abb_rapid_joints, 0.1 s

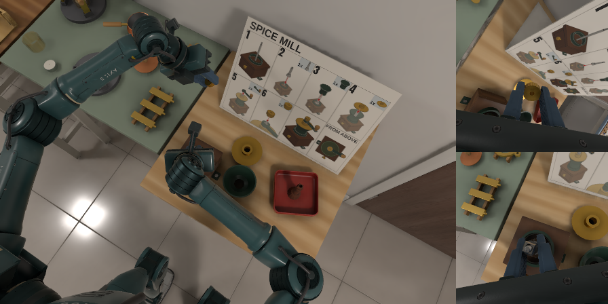R joints 69 5 -75 94 -136 81 49, 488 113 132, 46 30 -84, 55 -83 0, 17. L joints 83 31 -66 66 -93 77 57, 644 158 221, 30 -41 -86, 36 -79 50, 25. Torso joints 418. Base. Camera 304 -107 927, 27 17 -95, 52 -86 0
T_ROB_R: MoveAbsJ [68.8,5.4,-75.5,94.0,-136.0,81.3,49.1], vmax, fine, tool0;
T_ROB_R: g_MoveTo 17.1;
T_ROB_L: MoveAbsJ [82.6,31.5,-66.1,65.7,-92.8,77.4,57.2], vmax, fine, tool0;
T_ROB_L: g_MoveTo 24.6;
Set_torso [418.4];
Set_base [0.0,0.0,0.0];

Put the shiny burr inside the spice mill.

T_ROB_R: MoveAbsJ [68.4,5.5,-75.8,94.0,-136.5,80.9,49.1], vmax, fine, tool0;
T_ROB_R: g_MoveTo 8.9;
T_ROB_L: g_MoveTo 15.4;
Set_base [-0.1,0.0,0.0];
